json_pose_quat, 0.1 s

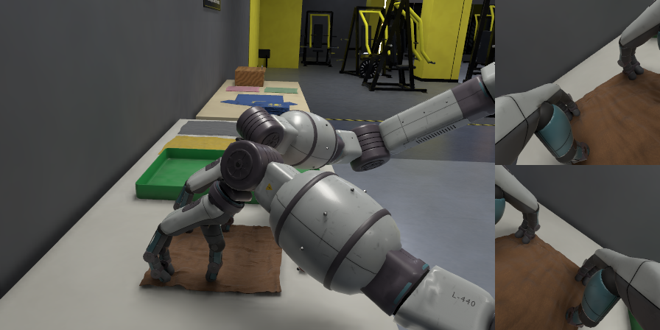R 848 -31 20, 0 1 -100, 100 6 0, 61, tips 21 17 154, 30 99 155, 6 99 154. L 850 165 20, 0 0 -100, -100 3 0, 62, tips 21 -17 153, 30 -99 154, 6 -100 154. Base. Camera 701 849 465, 6 -95 -32, -100 -7 2
{"right": {"position": [0.848, -0.031, 0.020], "rotation": [0.003, -0.685, -0.728, -0.002], "gripper": 0.061, "thumb": [0.021, 0.017, 0.154], "index": [0.030, 0.099, 0.155], "middle": [0.006, 0.099, 0.154]}, "left": {"position": [0.850, 0.165, 0.020], "rotation": [0.000, -0.696, 0.718, -0.001], "gripper": 0.062, "thumb": [0.021, -0.017, 0.153], "index": [0.030, -0.099, 0.154], "middle": [0.006, -0.100, 0.154]}, "base": [0.000, 0.000, 0.000]}

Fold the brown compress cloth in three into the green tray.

{"right": {"position": [0.848, -0.031, 0.016], "rotation": [0.007, -0.685, -0.728, 0.002], "gripper": 0.059, "thumb": [0.021, 0.020, 0.153], "index": [0.030, 0.096, 0.155], "middle": [0.006, 0.097, 0.155]}, "left": {"position": [0.850, 0.165, 0.014], "rotation": [-0.003, -0.696, 0.718, 0.000], "gripper": 0.057, "thumb": [0.021, -0.022, 0.153], "index": [0.029, -0.096, 0.154], "middle": [0.006, -0.096, 0.154]}}
